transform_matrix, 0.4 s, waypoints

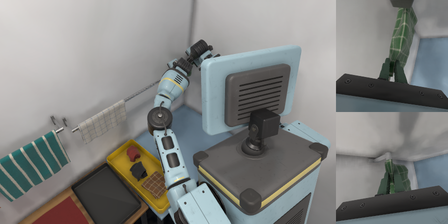R 751 -261 438, 59 -30 -74, -80 -24 -54, 11. L 703 -92 439, 73 -22 -65, -68 -19 -70, 13. Base. Camera -122 456 1099, 60 -38 -70, -52 -85 2
right matrix: 0.014 -0.804 0.595 0.751 -0.922 -0.241 -0.304 -0.261 0.387 -0.544 -0.744 0.438; gripper: 0.011
left matrix: -0.033 -0.684 0.729 0.703 -0.957 -0.188 -0.220 -0.092 0.287 -0.705 -0.649 0.439; gripper: 0.013
base: 0.000 0.000 0.000

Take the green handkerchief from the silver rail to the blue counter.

right matrix: 0.013 -0.803 0.596 0.751 -0.922 -0.241 -0.304 -0.261 0.388 -0.546 -0.743 0.440; gripper: 0.004
left matrix: -0.032 -0.684 0.729 0.703 -0.958 -0.188 -0.218 -0.093 0.286 -0.705 -0.649 0.439; gripper: 0.011
